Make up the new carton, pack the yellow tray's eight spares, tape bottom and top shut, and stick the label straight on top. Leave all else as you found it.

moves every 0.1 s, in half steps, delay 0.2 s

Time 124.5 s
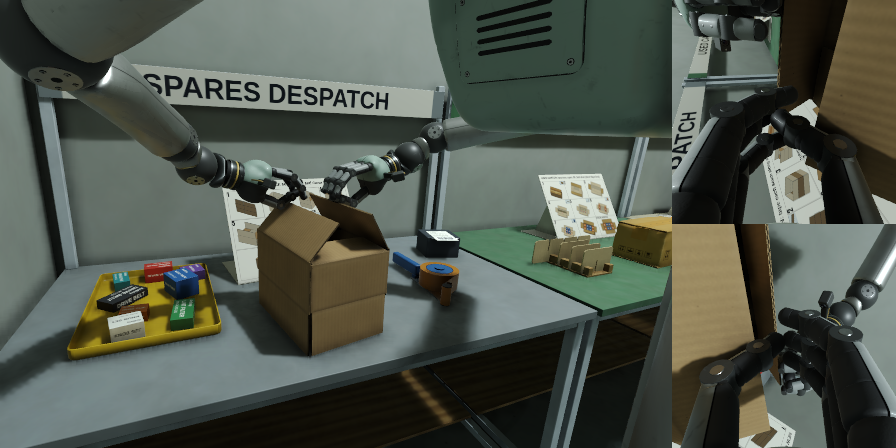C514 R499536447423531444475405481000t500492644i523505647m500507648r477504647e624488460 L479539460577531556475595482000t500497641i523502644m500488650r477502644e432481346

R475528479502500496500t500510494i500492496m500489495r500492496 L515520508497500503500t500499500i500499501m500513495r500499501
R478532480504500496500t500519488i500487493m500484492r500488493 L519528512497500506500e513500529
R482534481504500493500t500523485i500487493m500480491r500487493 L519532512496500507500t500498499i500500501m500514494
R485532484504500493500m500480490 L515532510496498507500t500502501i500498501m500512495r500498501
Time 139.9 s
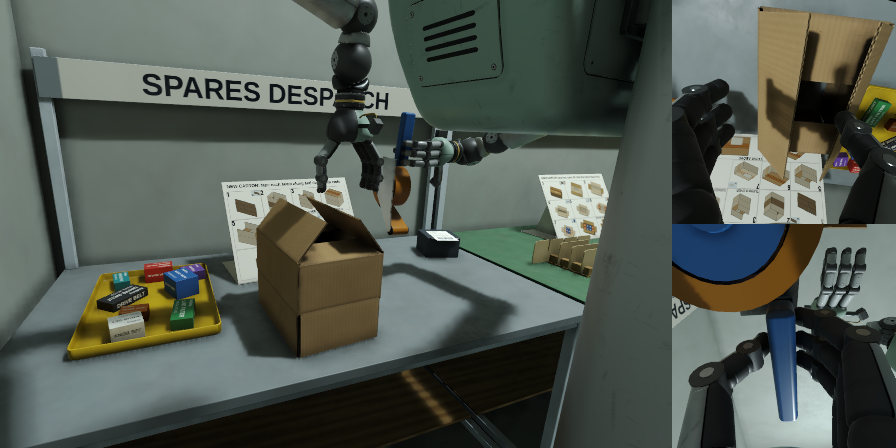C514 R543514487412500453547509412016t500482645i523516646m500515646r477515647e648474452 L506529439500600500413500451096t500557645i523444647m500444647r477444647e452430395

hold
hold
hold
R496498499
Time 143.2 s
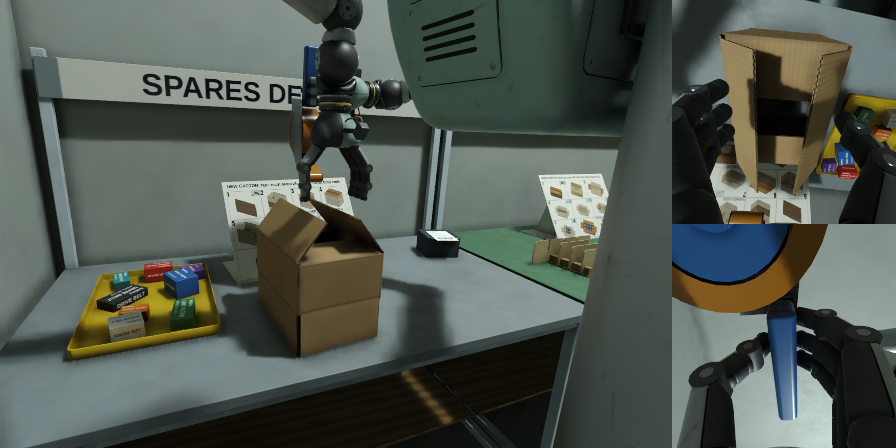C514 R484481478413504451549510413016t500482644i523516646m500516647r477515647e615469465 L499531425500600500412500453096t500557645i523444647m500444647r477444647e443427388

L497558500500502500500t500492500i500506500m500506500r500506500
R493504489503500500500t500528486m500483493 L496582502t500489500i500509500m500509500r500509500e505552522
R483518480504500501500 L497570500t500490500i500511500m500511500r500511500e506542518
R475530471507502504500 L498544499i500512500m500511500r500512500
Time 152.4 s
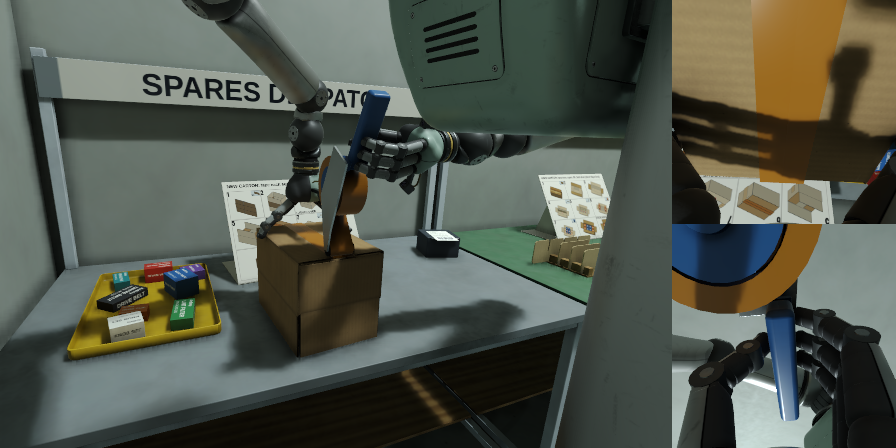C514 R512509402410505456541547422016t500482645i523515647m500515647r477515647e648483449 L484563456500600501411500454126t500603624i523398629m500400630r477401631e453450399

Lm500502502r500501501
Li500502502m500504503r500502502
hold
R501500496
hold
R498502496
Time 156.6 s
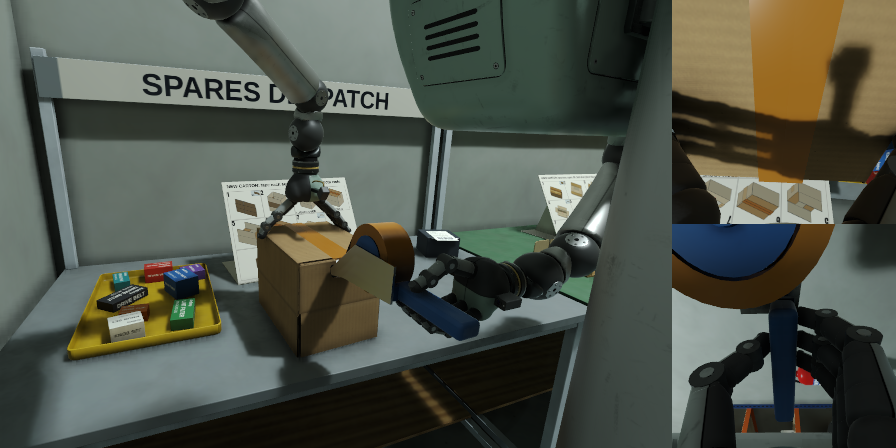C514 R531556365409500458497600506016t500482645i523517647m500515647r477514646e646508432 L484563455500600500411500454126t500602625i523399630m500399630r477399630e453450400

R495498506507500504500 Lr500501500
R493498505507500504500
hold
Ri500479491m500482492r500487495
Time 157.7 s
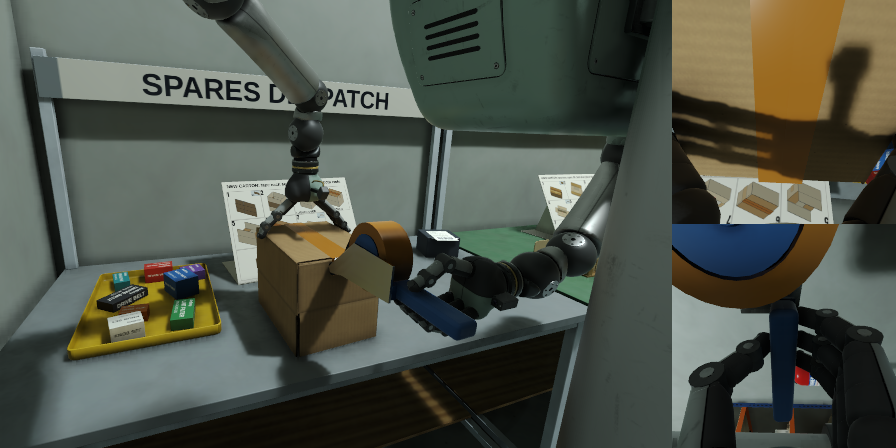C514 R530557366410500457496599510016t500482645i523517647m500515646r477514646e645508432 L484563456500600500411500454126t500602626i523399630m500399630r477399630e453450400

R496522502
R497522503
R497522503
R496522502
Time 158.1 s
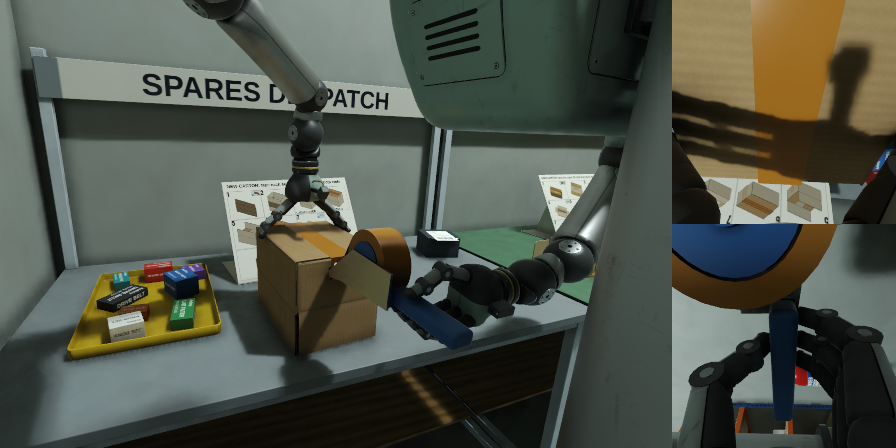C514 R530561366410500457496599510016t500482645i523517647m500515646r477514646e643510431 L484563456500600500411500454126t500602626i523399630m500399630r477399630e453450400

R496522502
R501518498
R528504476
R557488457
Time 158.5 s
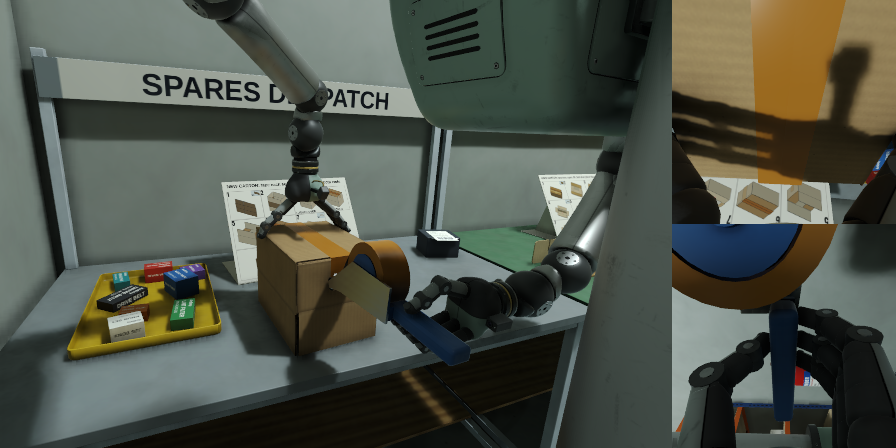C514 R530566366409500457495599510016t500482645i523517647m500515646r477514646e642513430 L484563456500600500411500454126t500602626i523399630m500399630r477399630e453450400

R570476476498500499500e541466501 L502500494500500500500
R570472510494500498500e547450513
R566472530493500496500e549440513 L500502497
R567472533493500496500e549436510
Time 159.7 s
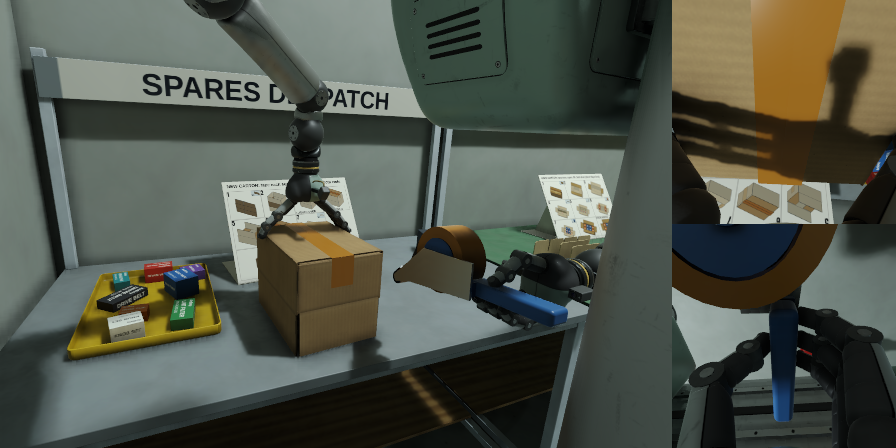C514 R560556371409501458501600500016t500482645i523517647m500515646r477514646e663490431 L484563455500600500411500454126t500602626i523399630m500399630r477399630e453450400

L516500500500538500500
L531498503500578500500
L541498501502592501500
Rr500488495 L541498495502594501500
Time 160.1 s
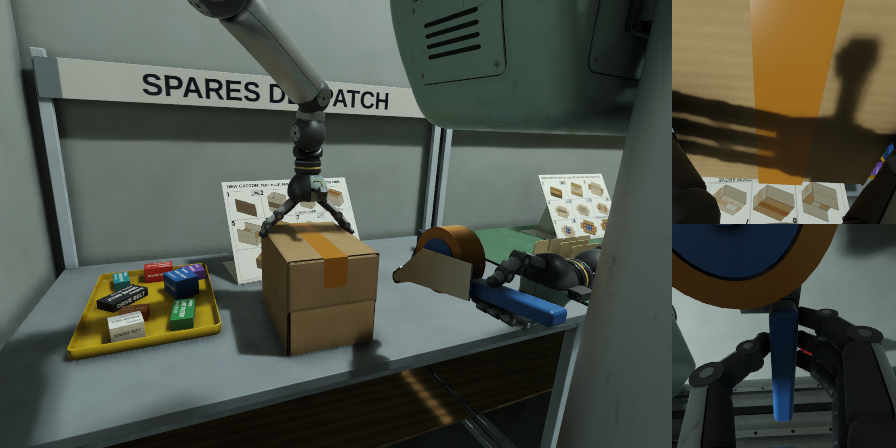C514 R560556371409501458501600500016t500482645i523517647m500515646r477514646e663490431 L487563456500600500402500480126t500602626i523399630m500399630r477399630e456448401

R500498497 L539496488499592502500e528490513
L534498482500592503500e519494508
L532500475502592501500i500504503r500502502e512494505
L529500469500592500500
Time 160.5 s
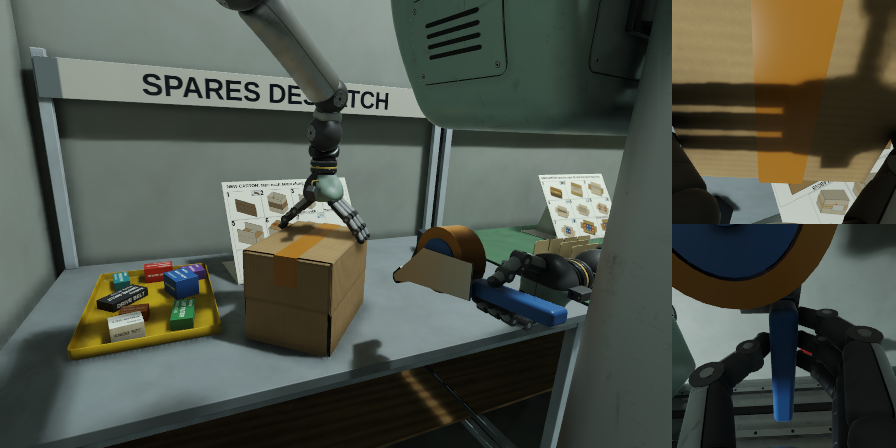C514 R560556371409501458501600500016t500482645i523517647m500515646r477514646e663491431 L496562454500600500413500549126t500601626i523399630m500400630r477399630e461445404

L523500467500590500500
L517500462502592501500e501484498
L511500459502592501500e495488496
L505502457500592500500e485496493
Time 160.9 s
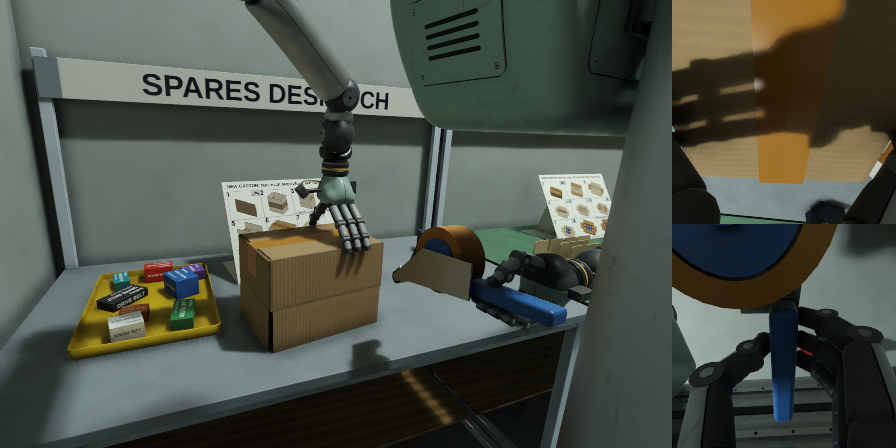C514 R560556371409501458501600500016t500482645i523517647m500515646r477514646e663491431 L501562448500600500464500593126t500601626i523400630m500400630r477400630e462441404

L496502458500590500500e484494491
L489502457500592500500e476496488
L485502461502588501500e476500488
L483502467500580500500e470506485
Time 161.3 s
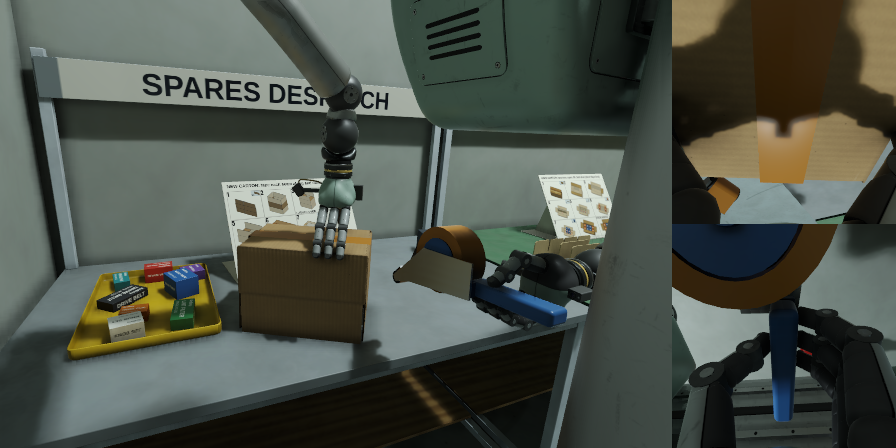C514 R560556371409501458501600500016t500482645i523517647m500515646r477514646e663491431 L501562439500600500532500595126t500602626i523400630m500400630r477400631e459439402

L479502472500570500500e475504486
L477504478500560500500e475508486
L477504481500558500500e475510486
L479506482500554500500e475516486
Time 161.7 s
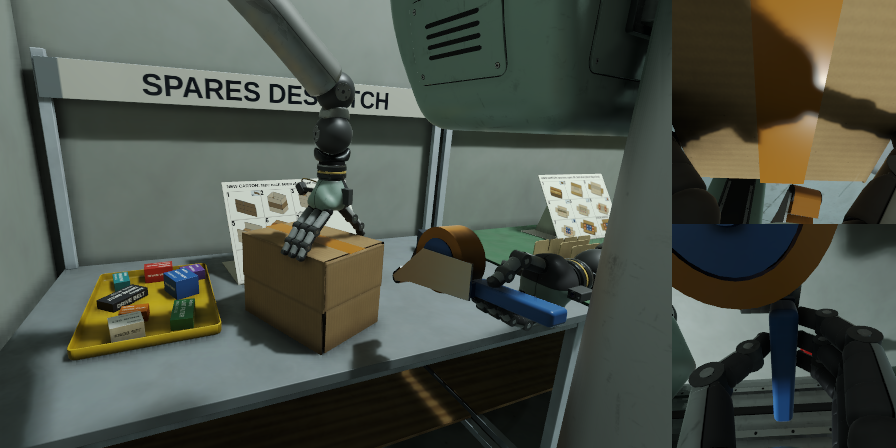C514 R560556371409501458501600500016t500482645i523517647m500515646r477514646e663491431 L498562434500600500576500565126t500602626i523400630m500400630r477400631e453440399

L486504486500534500500e484514491
L494504492i500503502e494512498
L498504496500502500500
hold
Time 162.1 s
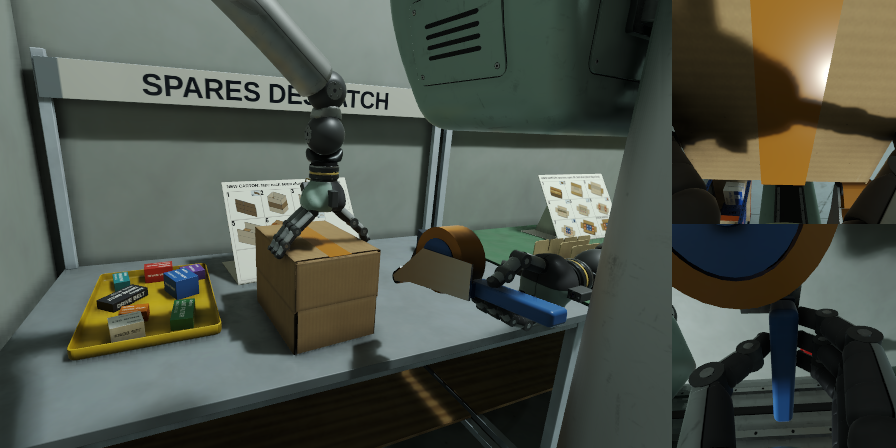C514 R560556371409501458501600500016t500482645i523517647m500515646r477514646e663490431 L495563431500600500590500543126t500602625i523400630m500400630r477400631e449441396

R493494496502500501500
R462470492498500499500i500478490r500489496
R427444488496500499500
R409432483494502498500
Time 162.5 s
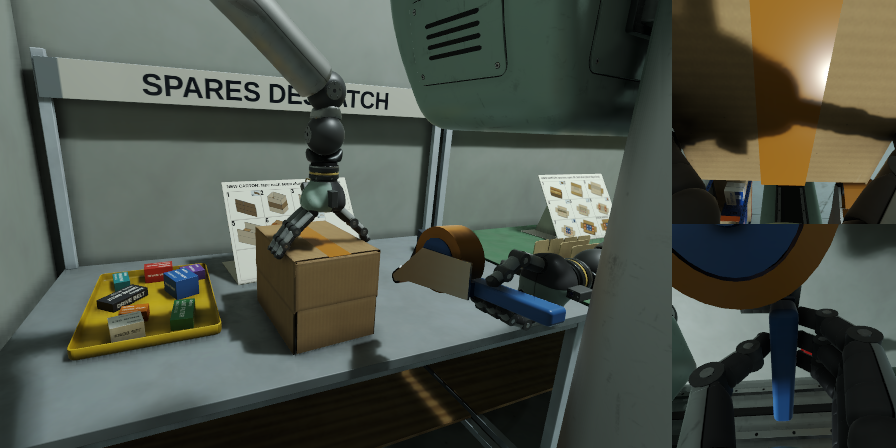C514 R557554371409501458502600498016t500482645i523517647m500515646r477514646e662491431 L495563431500600500590500543126t500602625i523400630m500400630r477400631e449441396

R408432485495502496500
R411440493495500496500
R414448503493500496500e454528524
R431474510494502498500e455524522
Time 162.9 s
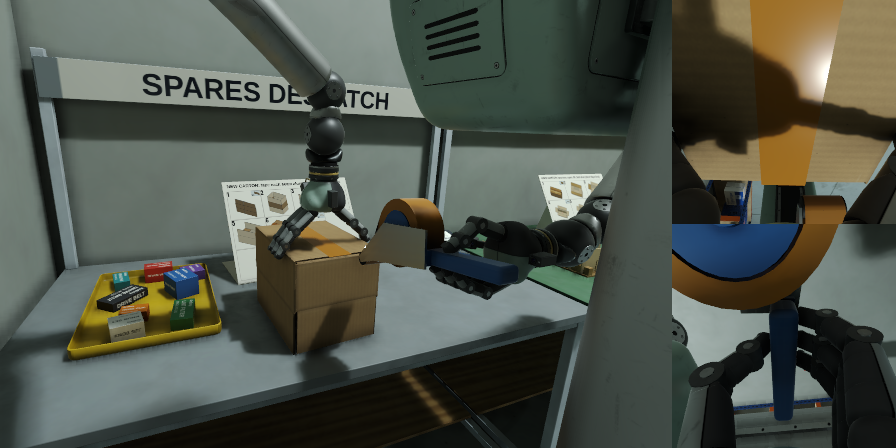C514 R537540369409501459505600493016t500482645i523517647m500515646r477514646e656496434 L495563431500600500590500543126t500602625i523400630m500400630r477400631e449441396

R453496512e466520513
R482516500506500502500
R502528486512500505500
R507534482515500507500 Lt500495504m500501501
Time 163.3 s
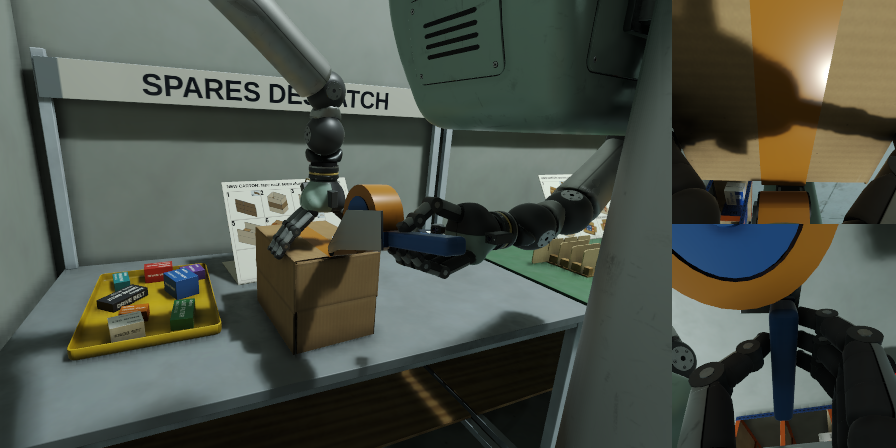C514 R526539371409501459506599490016t500482645i523517647m500515646r477514646e648501437 L495563432500600500590500543126t500602625i523400630m500400630r477400631e449441396

R506536484516500509500
R505538488519500508500
R505536488519500508500
R503534490516500509500
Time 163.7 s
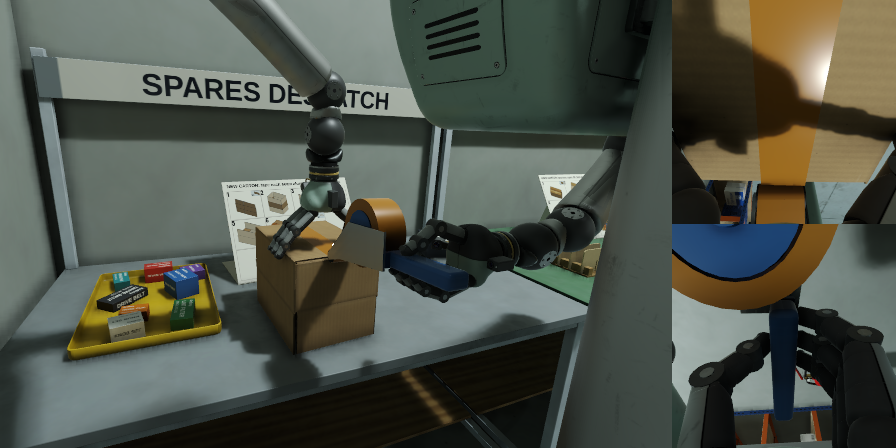C514 R528547368409501459501600501016t500482645i523517647m500515646r477514646e647505435 L495563432500600500590500543126t500602625i523399630m500399630r477400630e449441396

R502530491513500506500
R500528494512500505500
R500522497509500505500
R500512497507500504500
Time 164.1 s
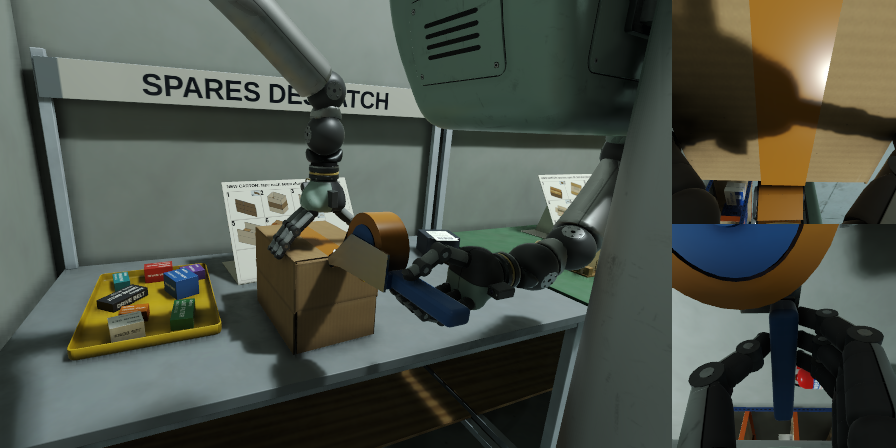C514 R528554366409500459496599510016t500482645i523517647m500515646r477514646e645508433 L495563431500600500590500543126t500602625i523399630m500399630r477400630e449441396

hold
hold
R499498502501500498500
R499498504503498497500
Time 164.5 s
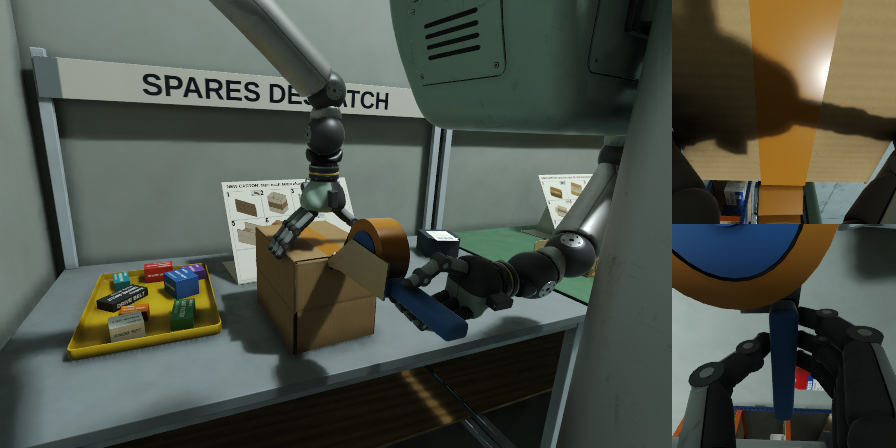C514 R528556366409500459495599512016t500482645i523517647m500515646r477514646e644509432 L495563432500600500590500543126t500602625i523399630m500399630r477400630e449441396

R499498507
R498498509504498498500
hold
hold
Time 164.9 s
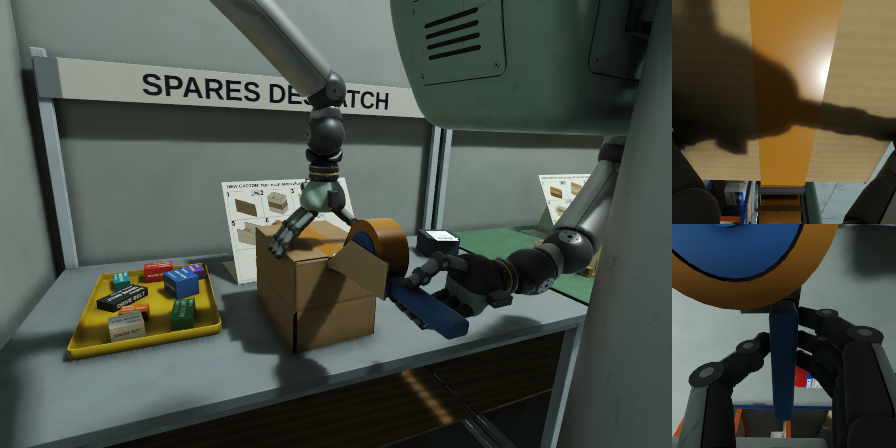C514 R529556367410502457497599512016t500482645i523517647m500515646r477514646e644507434 L495563432500600500590500543126t500602625i523399630m500399630r477400630e449441396

hold
R496500505
R496504507
R495512506
R496518505
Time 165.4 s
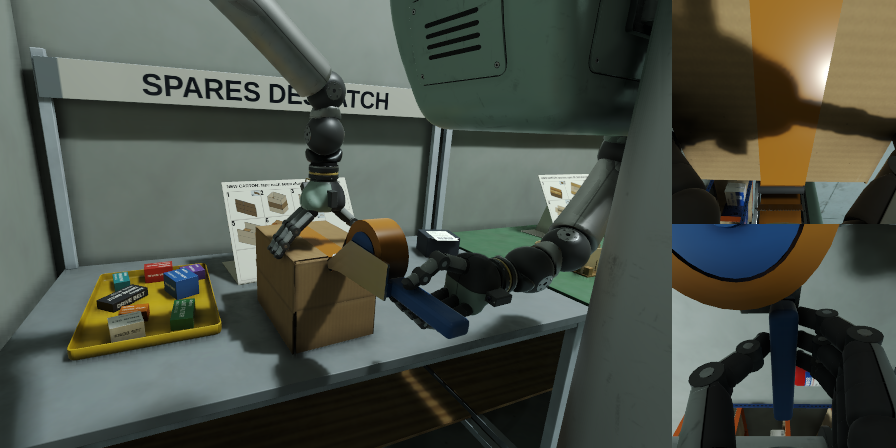C514 R529557368410503457497599513016t500482645i523517647m500515646r477514646e644507434 L495563432500600500590500543126t500602625i523399630m500399630r477400630e449441396

R497522503
R496524505
R495522503
R496522505
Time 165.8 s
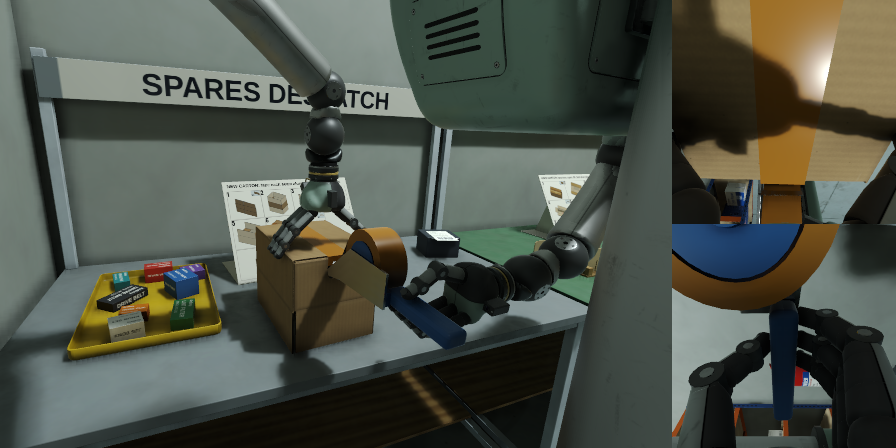C514 R529561368410503457497599512016t500482645i523517647m500515646r477514646e643509433 L495563432500600500590500543126t500602625i523399630m500399630r477400630e449441396

R496522505
R500520500
R527504478e510498495
R555486460500502500500e529486493
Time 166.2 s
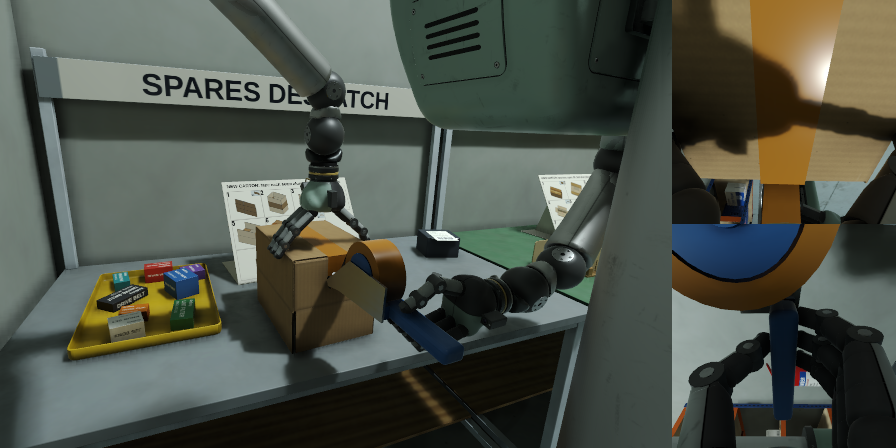C514 R529566368410503457497599513016t500482645i523517647m500515646r477514646e641512431 L495563432500600500590500543126t500602625i523399630m500399630r477400630e449441396

R570476476497500497500
R572472508497500497500
R568472528494500498500
R567472533491500498500
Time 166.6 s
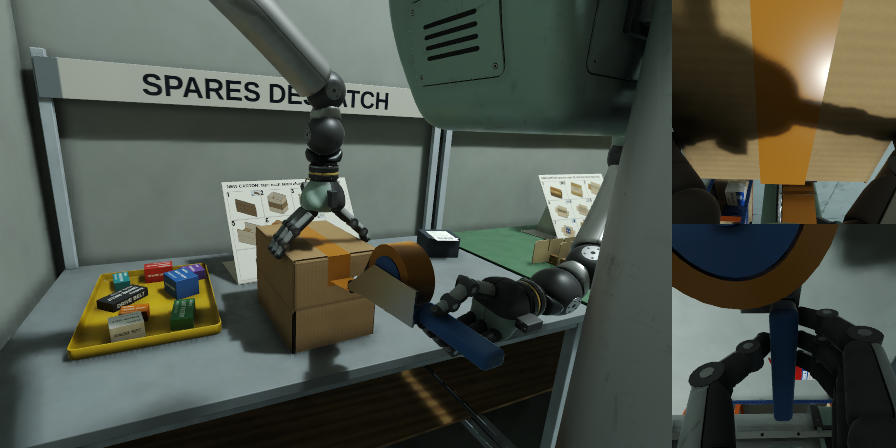C514 R542562365409504458499599510016t500482645i523517647m500515646r477514646e650505431 L495563431500600500590500543126t500602625i523399630m500399630r477400630e449441396

R564472530493498496500
R560474525494498498500
R538484514497500500500
R513492503 Lm500501500r500501501
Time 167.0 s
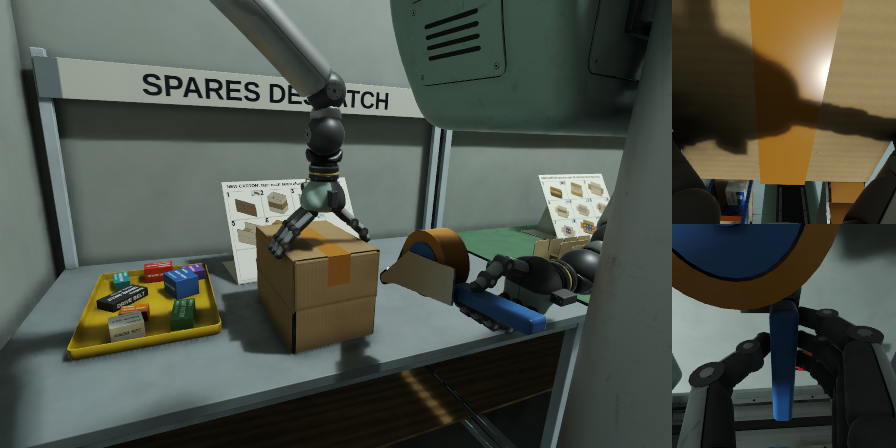C514 R557557372410504457503600503016t500482645i523517647m500515646r477514646e661491432 L495563431500600500590500543126t500602625i523399630m500399630r477400630e449441396

hold
hold
hold
hold
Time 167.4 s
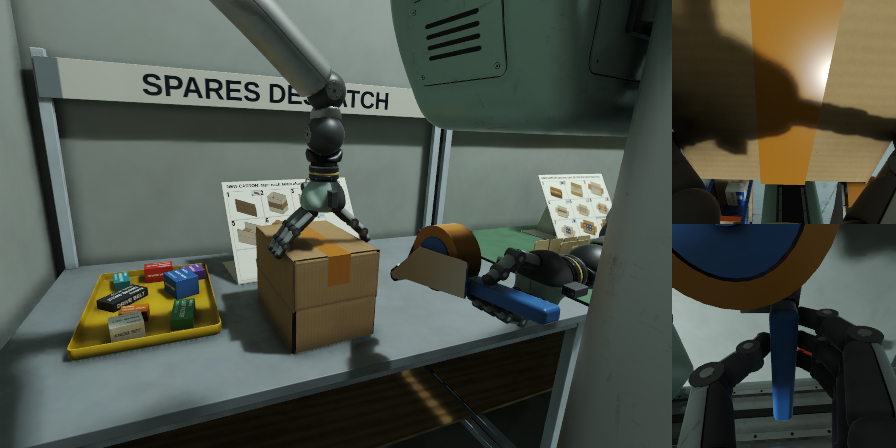C514 R559556373410503457503600502016t500482645i523517647m500515646r477514646e663489431 L495563431500600500590500543126t500602625i523400630m500400630r477399630e449441396

R518470528491500495500r500490497 Lt500497502i500502501
R538440561481500489500 Lt500500501i500500501r500500499
R546428576478500489500 L498502499500496500500t500501500i500499499m500499499r500500499
R546428573477500491500 Lt500499500r500499500
R540428570476498488500 L498496496500496500500t500499501r500499500
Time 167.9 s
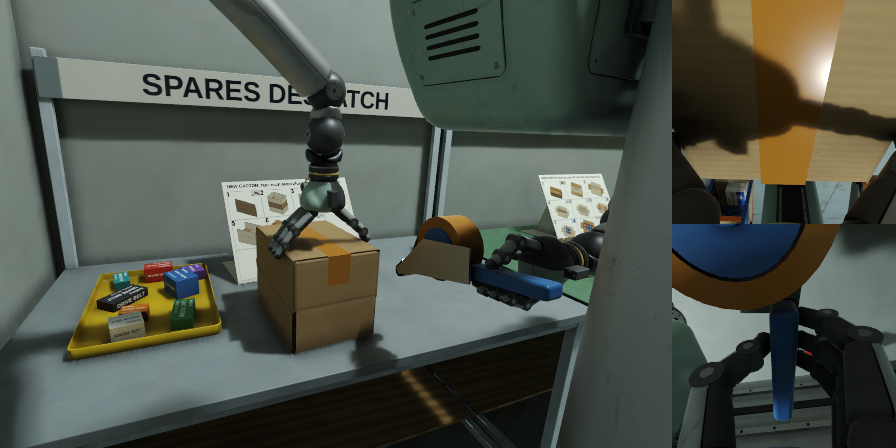C514 R564548382410504457509599492016t500482645i523517647m500515646r477514646e671474430 L495563431500600500590500543126t500604624i523399630m500401631r477400630e449442396

R533428572476498488500 L498490496
R516428577473500488500 L497478497500496500500i500499499
R499430578469500487500 L497464497i500498499m500498499
R484430581466500484500 L500452497t500499500i500498498m500497498r500499499
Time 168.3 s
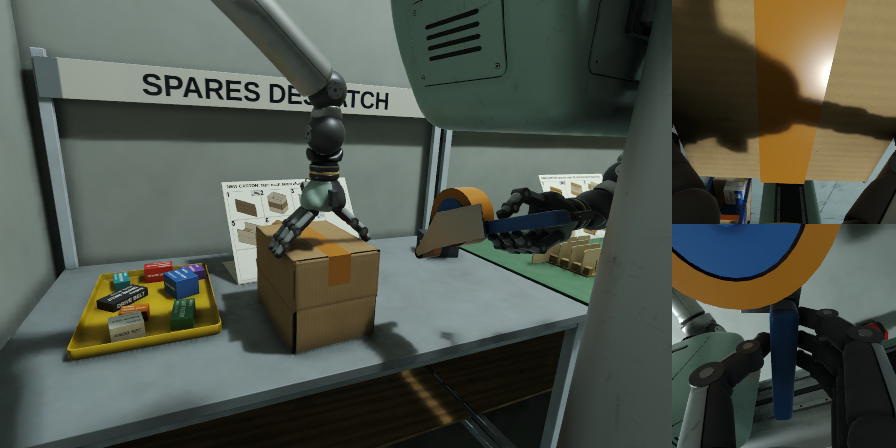C514 R572533398410505456519594472016t500482645i523517646m500515646r477514647e679456421 L495562431500600500590500544126t500604624i523400630m500401631r477399630e449440396

R476434581467500483500 L501446498t500496503i500503502m500503502r500501500
R471446583470500485500 L500448497t500493506i500508505m500508505r500505503
R470462585472500487500 L500454497t500491508i500510506m500511507r500509504
R466478587473500488500 L498462496t500489509i500511507m500512507r500511506
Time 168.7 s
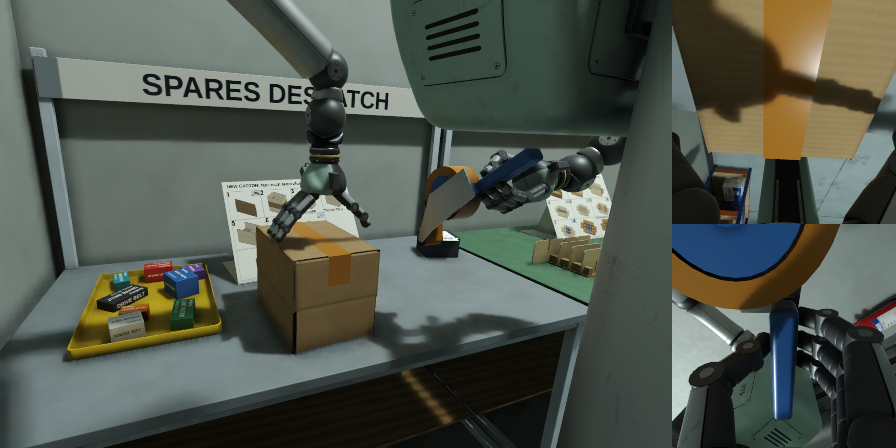C514 R569519417411505455531581449016t500482645i523517647m500515646r477514647e680453419 L495551431500600500589500545126t500601626i523401631m500401631r477400630e448433393

R465488588475500489500 L498468496t500488510i500511508m500511507r500511507
R465494588478500489500 L500470497t500488509i500511508m500510507r500511508
R465496588478500489500 L500470497t500488508i500511507m500510507r500511508
R465496588476500488500 L498470496t500488507i500512506m500511506r500512507
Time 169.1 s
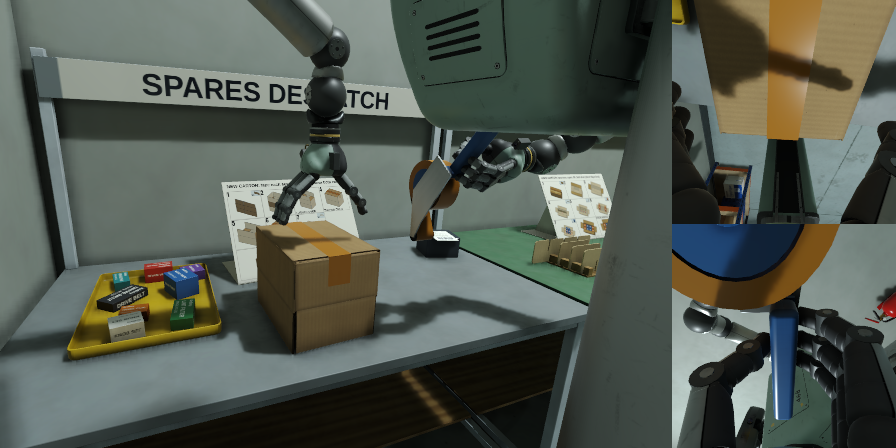C514 R562515437412504453538565434016t500482645i523517646m500515646r477514647e675459428 L495543431500600500589500545126t500590636i523413639m500414639r477412638e447428391

R466494587476500488500e455524553 L500472494t500488506i500512505m500512505r500512506
R466494587479500488500 L501472496t500489504i500512503m500512503r500512503
R465494588479500488500 L500470497t500491502i500510501m500510501r500511501
R466496587476500488500 L498472496i500509500m500509500r500510500
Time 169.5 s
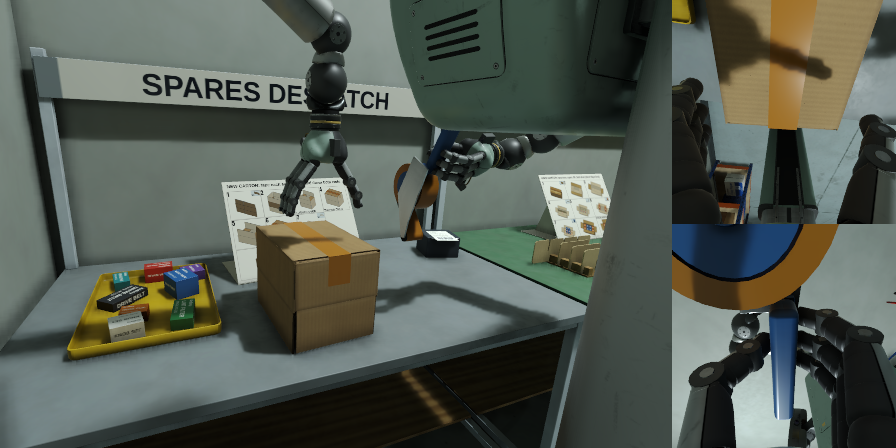C514 R555515457413504452544547424016t500482645i523517646m500515646r477514647e665465440 L495537431500600500589500545126t500577644i523427646m500427646r477425646e446424389

R465494588476500488500 L500470494t500497500i500509500m500509500r500509500
R465494588478500486500 L501470496t500496500i500510500m500510500r500510500
R467494579479500488500 L500474497t500493500i500511500m500511500r500511500e505480494
R480494546488502492500 L498482496t500490500i500511500m500511500r500511500
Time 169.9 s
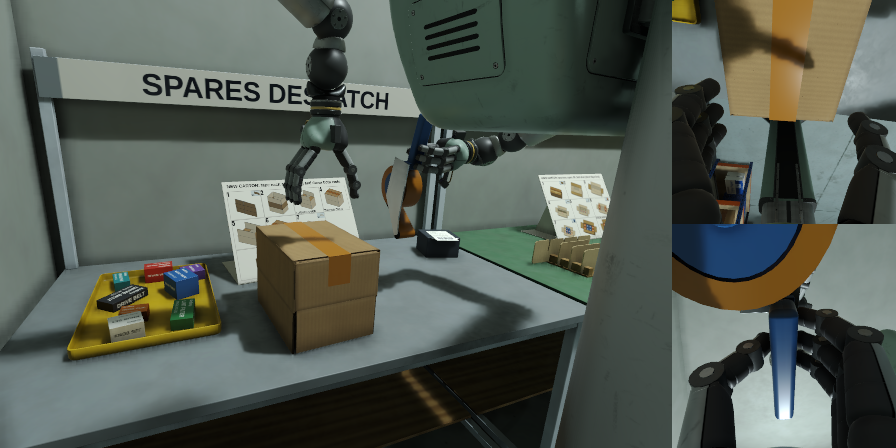C514 R547514478413503450549527417016t500482645i523517646m500515646r477514647e652470450 L495531431500600500589500545114t500570645i523439647m500439647r477439647e446421387

R494496510 Lt500489500i500511500m500512500r500511500
Lt500490500i500511500m500512500r500511500
Lt500490500i500511500m500512500r500512500
Lt500490500i500512500m500512500r500512500
